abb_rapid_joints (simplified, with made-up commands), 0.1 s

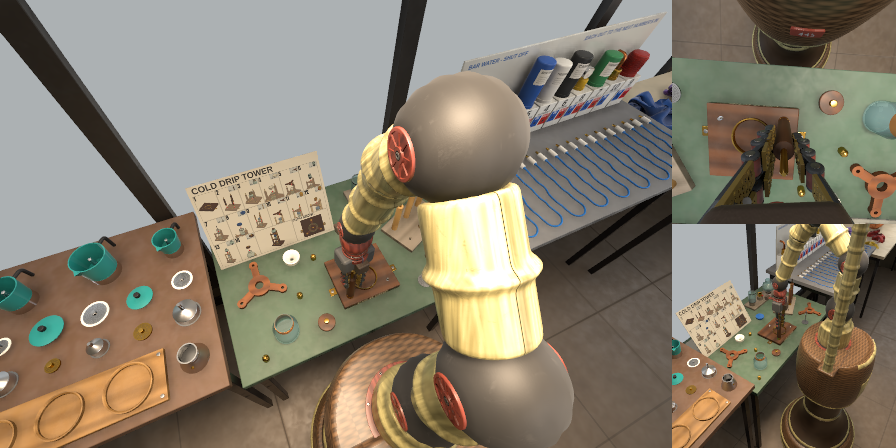R joints 5 -2 41 121 1 20 167, 375 -27 133, 0 0 -100, -12 99 0, 23. Torso joints 241. Base. Head -23 55. Camera 41 163 961, 53 -22 -82, -39 -92 0
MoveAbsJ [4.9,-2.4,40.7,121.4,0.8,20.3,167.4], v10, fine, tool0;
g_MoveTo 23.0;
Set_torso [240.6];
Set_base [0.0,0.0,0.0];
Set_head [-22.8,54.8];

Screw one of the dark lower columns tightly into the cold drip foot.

MoveAbsJ [5.1,-2.3,40.7,121.3,0.7,20.3,166.9], v10, fine, tool0;
g_MoveTo 38.0;
Set_base [-0.1,0.0,0.0];
